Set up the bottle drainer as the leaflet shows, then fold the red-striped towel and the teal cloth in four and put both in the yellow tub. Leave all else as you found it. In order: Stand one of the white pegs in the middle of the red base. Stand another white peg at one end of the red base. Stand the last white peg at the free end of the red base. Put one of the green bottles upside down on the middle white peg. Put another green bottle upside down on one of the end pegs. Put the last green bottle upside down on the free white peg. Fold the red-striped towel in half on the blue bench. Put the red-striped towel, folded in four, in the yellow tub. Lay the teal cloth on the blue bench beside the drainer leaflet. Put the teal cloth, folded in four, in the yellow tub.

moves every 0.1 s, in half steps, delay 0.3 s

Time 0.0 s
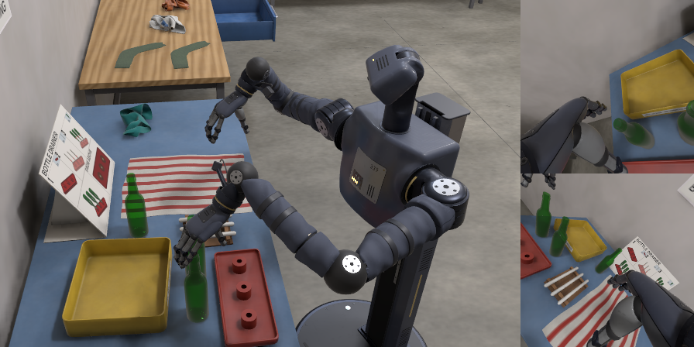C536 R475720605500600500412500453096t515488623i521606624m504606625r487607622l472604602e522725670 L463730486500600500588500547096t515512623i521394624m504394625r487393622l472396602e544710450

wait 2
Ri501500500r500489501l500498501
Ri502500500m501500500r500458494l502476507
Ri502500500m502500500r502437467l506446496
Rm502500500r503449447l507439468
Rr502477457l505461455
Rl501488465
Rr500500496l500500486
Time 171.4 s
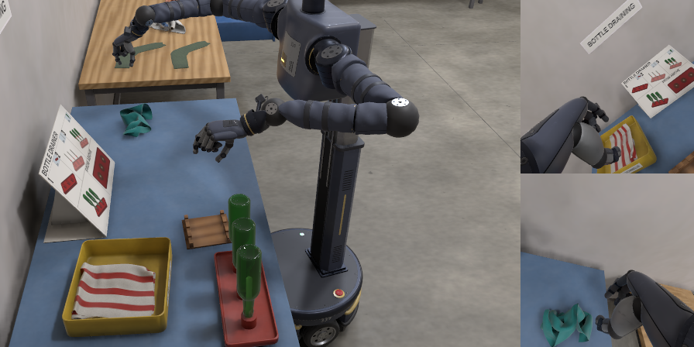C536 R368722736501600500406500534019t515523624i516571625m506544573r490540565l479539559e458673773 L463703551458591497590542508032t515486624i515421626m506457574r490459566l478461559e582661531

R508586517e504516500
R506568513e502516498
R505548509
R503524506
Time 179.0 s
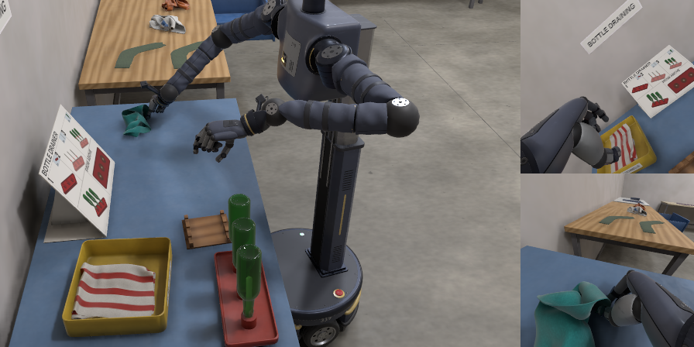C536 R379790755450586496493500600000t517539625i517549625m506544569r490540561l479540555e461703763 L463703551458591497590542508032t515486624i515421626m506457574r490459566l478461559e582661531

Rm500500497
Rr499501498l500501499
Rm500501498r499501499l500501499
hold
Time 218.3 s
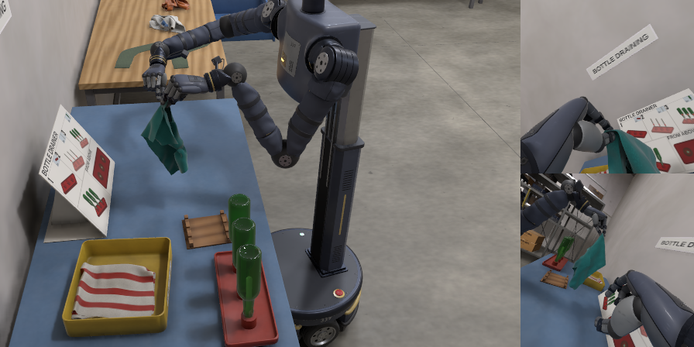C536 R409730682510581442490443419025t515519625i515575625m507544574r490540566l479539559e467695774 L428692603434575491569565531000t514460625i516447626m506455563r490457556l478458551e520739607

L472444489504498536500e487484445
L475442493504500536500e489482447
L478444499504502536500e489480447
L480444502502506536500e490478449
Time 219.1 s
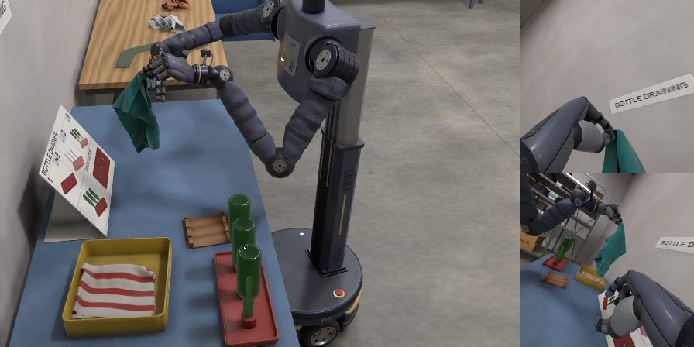C536 R409730682510581442489443419025t515519625i515575625m507544574r490540566l479539559e467695774 L415666600406533493528588538000t514460625i516447626m506455563r490457556l478458551e515732584

L493460521495522527500
L493464525495524525500
L495472529493528521500
L496478531490530517500
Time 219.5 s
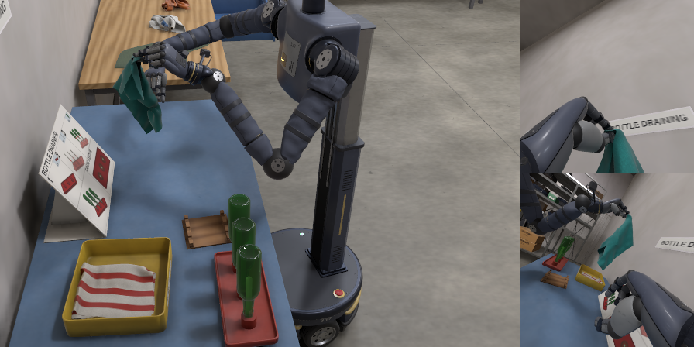C536 R409730682510581442490443419025t515519625i515575625m507544574r490540566l479539559e467696774 L412655604401510506511593534000t514460625i516447626m506455563r490457556l478458551e513728576

L497486529490532513500
L499494528489532509500
L499502528488532503500
L497508529488532499500
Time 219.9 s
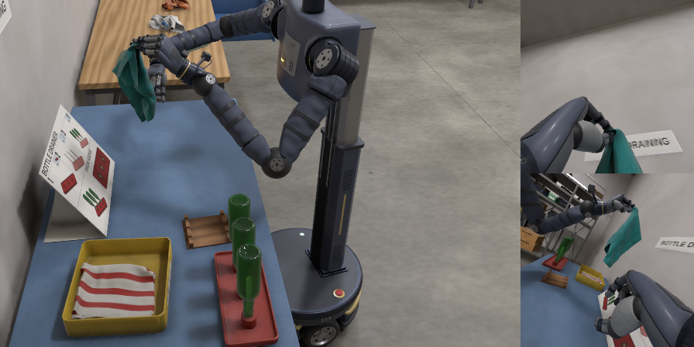C536 R409730682510581442490443419025t515519625i515575625m507544574r490540566l479539559e467696774 L411648611404497526504597526000t514460625i516447626m506455563r490457556l478458551e511726576

L497514523485532496500
L498522518485530492500
L498528514484528488500
L497534510484528484500e503452445
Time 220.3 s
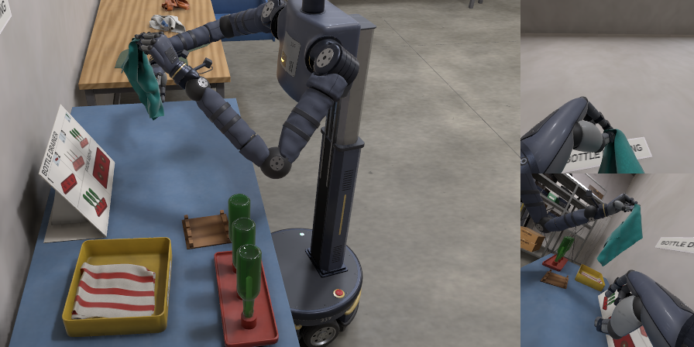C536 R409730682510581442490443419025t515519625i515575625m507544574r490540566l479539559e467696774 L410650618413499549507599515000t514460625i516447626m506455563r490457556l478458551e511722570

L499538504485526480500e506450447
L498540498485522476500e506446449
L497542492485518474500e506444453
L499544488484516472500e507446457
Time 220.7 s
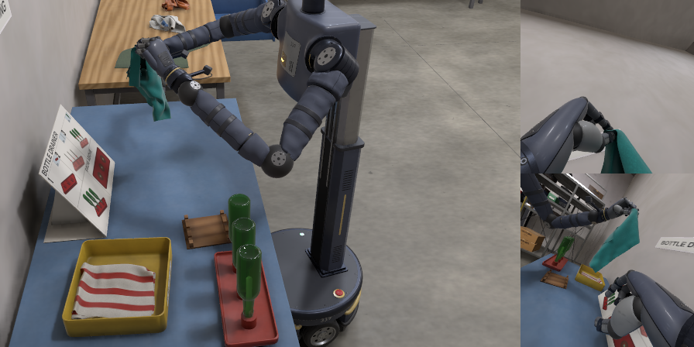C536 R409730682510581442490443419025t515519625i515575625m507544574r490540566l479539559e467695774 L410657622426514566519598501000t514460625i516447626m506455563r490457556l478458551e511713558

L498544482486514471500e507442459
L499544476486512469500e507438461
L501544472488508467500e509436463
L501542472488506469500
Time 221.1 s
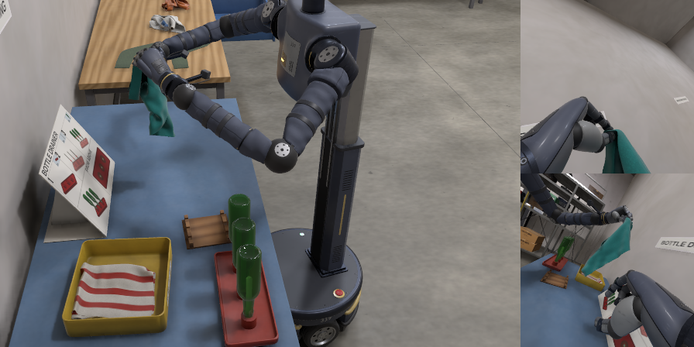C536 R409730682510581442489443419025t515519625i515575625m507544574r490540566l479539559e467695774 L410667620441535573538592487000t514460625i516447626m506455563r490457556l478458551e512702548

L500524480492502481500
hold
L500500500
hold
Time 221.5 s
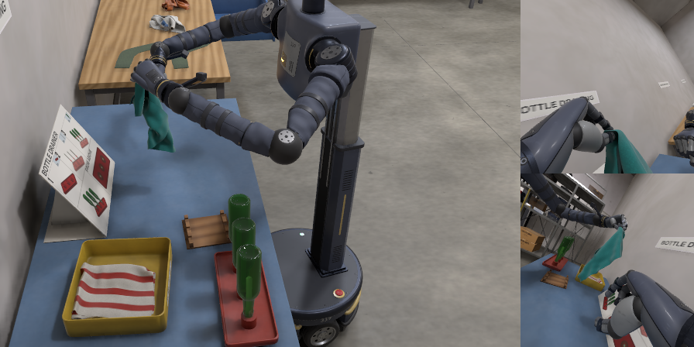C536 R409730682510581442490443419025t515519625i515575625m507544574r490540566l479539559e467696774 L411677615455553572556579477000t514460625i516447626m506455563r490457556l478458551e514689541

hold
hold
L502500498
L502500498
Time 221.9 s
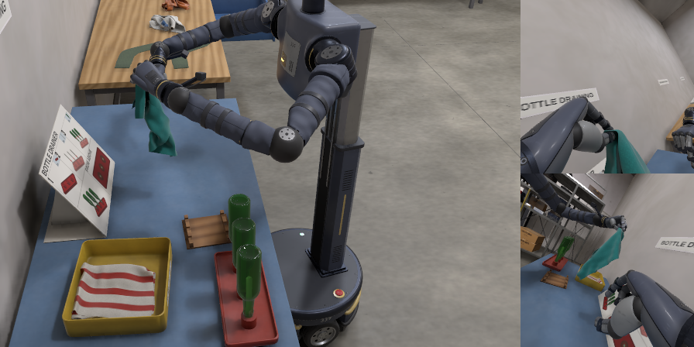C536 R409730682510581442490443419025t515519625i515575625m507544574r490540566l479539559e467695774 L411678614456554572557579477000t514460625i516447626m506455563r490457556l478458551e515687540

hold
hold
hold
hold
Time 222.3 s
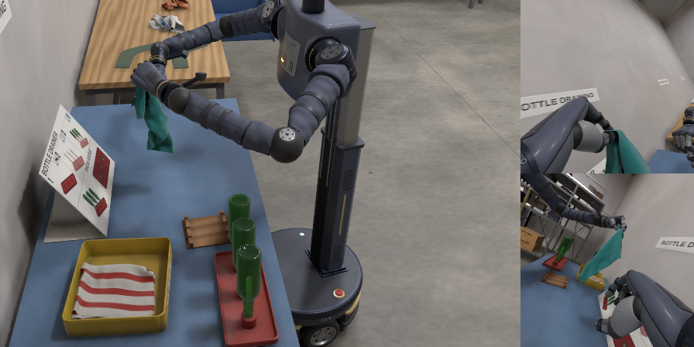C536 R409730682510581442490443419025t515519625i515575625m507544574r490540566l479539559e467695774 L411678614456554572557579476000t514460625i516447626m506455563r490457556l478458551e515687540

hold
hold
hold
hold
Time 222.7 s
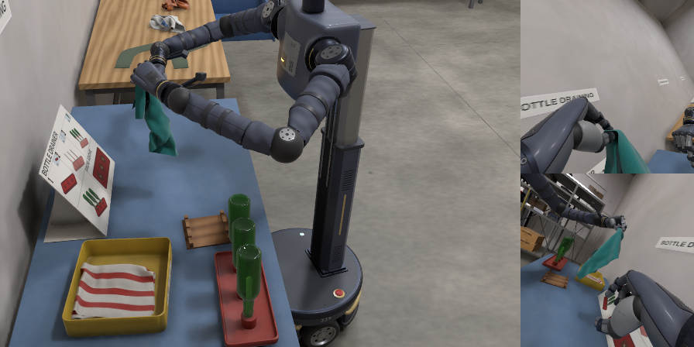C536 R409730682510581442490443419025t515519625i515575625m507544574r490540566l479539559e467695774 L411678614456554572557579476000t514460625i516447626m506455563r490457556l478458551e515687540

hold
hold
hold
hold
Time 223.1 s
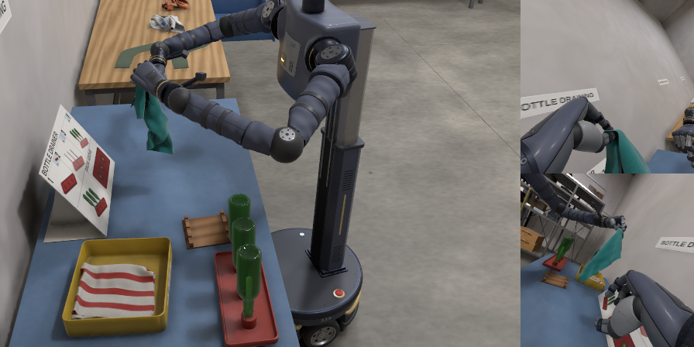C536 R409730682510581442490443419025t515519625i515575625m507544574r490540566l479539559e467696774 L411678614456554572557579476000t514460625i516447626m506455563r490457556l478458551e515687540

hold
hold
hold
hold
